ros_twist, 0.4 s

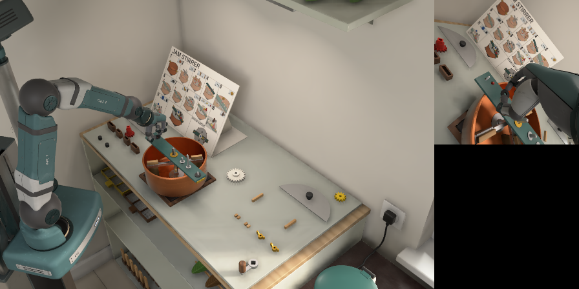R 231 478 160, 0 0 -100, 36 93 0, 8, tips 18 31 107, 18 61 108, 6 45 62. Base. Camera 836 -791 1270, -22 74 -64, 96 26 -4

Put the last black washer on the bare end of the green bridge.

twist: {linear: {x: -0.041, y: 0.047, z: -0.005}, angular: {x: 0.00, y: 0.00, z: 0.10}}
gripper: {position: 0.000}
thumb: {thumb_x: 0.000, thumb_y: 0.000, thumb_z: 0.000}
index: {index_x: 0.000, index_y: 0.000, index_z: 0.000}
middle: {middle_x: 0.000, middle_y: 0.000, middle_z: 0.000}
cmd_vel: {linear: {x: 0.000, y: 0.000}, angular: {z: 0.000}}
